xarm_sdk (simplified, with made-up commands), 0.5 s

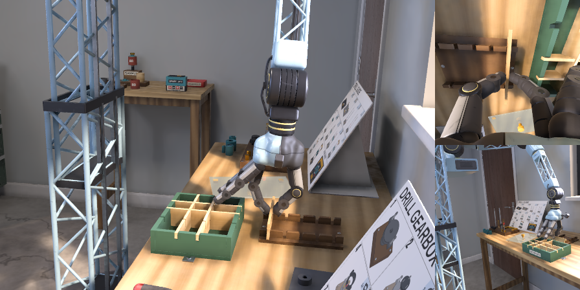R 536 -429 61, -7 0 -100, -100 -2 7, 3, tips 0 -14 176, 30 122 160, 0 12 179, -30 121 160. Camera 607 -1576 516, -17 95 -26, 98 18 2
arm.set_servo_cartesian([536.3, -429.1, 60.7, 176.2, 0.1, -89.0])
arm.set_gripper_position(15)
arm.move_thumb(0.0, -14.3, 176.0)
arm.move_index(30.3, 121.9, 159.5)
arm.move_middle(0.0, 11.8, 178.9)
arm.move_ring(-30.3, 121.4, 160.0)

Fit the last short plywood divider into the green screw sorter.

arm.set_servo_cartesian([535.7, -429.9, 86.8, 176.2, 0.1, -88.8])
arm.set_gripper_position(2)
arm.move_thumb(0.0, 5.2, 165.7)
arm.move_index(30.3, 110.0, 168.7)
arm.move_middle(0.0, -21.2, 159.8)
arm.move_ring(-30.3, 109.7, 168.5)
